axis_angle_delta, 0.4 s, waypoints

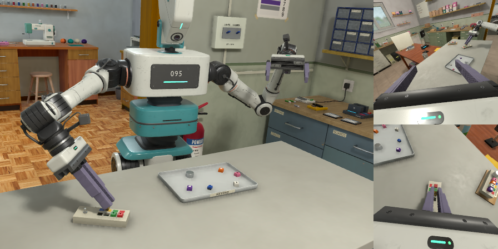R 626 -368 59, 29 55 -78, 89 -46 0, 11. L 358 361 308, 76 -58 -30, -62 -78 -6, 128. Base. Camera 1401 -536 518, -86 41 -30, 41 91 7

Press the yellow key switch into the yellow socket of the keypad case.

right position: 0.0 0.0 -1.7; gripper: 0.0
left position: 0.0 0.0 0.0
